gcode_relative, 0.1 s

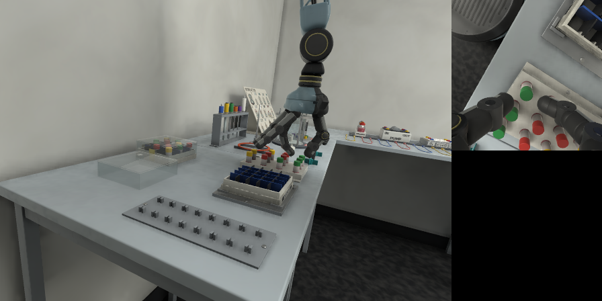R 460 -121 89, -1 0 -100, 86 50 -1, 28, tips 0 -28 176, 30 125 157, 0 23 177, -30 120 161. Camera 352 608 235, 41 -88 -23, -89 -44 9

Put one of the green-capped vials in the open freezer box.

G91 G1 X0.2 Y-0.5 Z-8.2 A-0.1 B-0.3 C0.0 S28.4
M100 (middle) 0.0 1.0 0.8
M100 (ring) 0.0 -0.4 1.0
